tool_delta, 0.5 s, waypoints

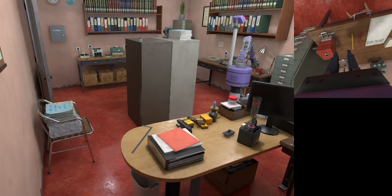R 1851 697 3433, 39 91 16, -39 0 92, 28. Base. Camera 887, 0 37 93, 100 0 0

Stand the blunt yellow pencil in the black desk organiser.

R513560649499499500500 B500500500
